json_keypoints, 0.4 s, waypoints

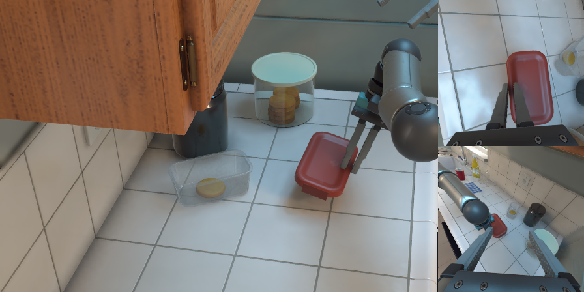R 383 7 1227, 52 67 -53, 84 -52 15, 80. L 397 202 986, 26 34 -90, 94 13 31, 11. Camera 31 1287 1813, 43 -71 -56, -87 -48 -6
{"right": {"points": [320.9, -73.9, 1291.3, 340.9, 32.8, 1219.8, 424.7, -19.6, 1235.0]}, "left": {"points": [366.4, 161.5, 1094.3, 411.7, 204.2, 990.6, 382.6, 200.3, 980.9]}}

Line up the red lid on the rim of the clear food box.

{"right": {"points": [321.1, -73.7, 1291.1, 341.1, 33.0, 1219.6, 424.9, -19.4, 1234.8]}, "left": {"points": [432.0, 230.8, 1143.1, 491.8, 257.6, 1042.0, 473.6, 262.2, 1034.5]}}
